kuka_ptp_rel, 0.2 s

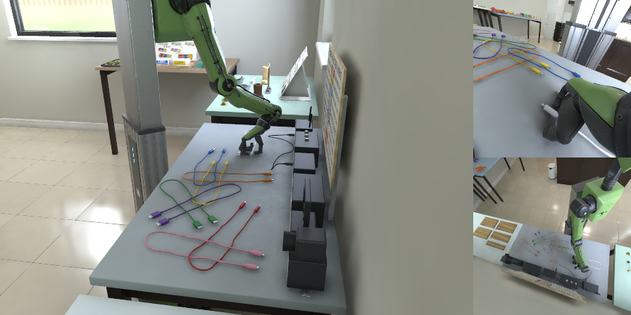R joints 14 3 50 -105 -152, 292 -234 -5, -14 -33 -93, -92 39 0, 10, tips 18 29 106, 17 66 107, 6 43 74, -10 41 66. Torso joints 903. Base. Camera -511 -1519 663, 45 80 -41, 87 -49 0

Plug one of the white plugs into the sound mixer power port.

PTP_REL {A1 -0.04, A2 0.00, A3 0.08, A4 -0.04, A5 0.00}
GRIP(4.4)
SET_thumb({thumb_x -0.4, thumb_y 2.0, thumb_z 0.4})
SET_index({index_x 0.1, index_y -1.9, index_z 0.4})
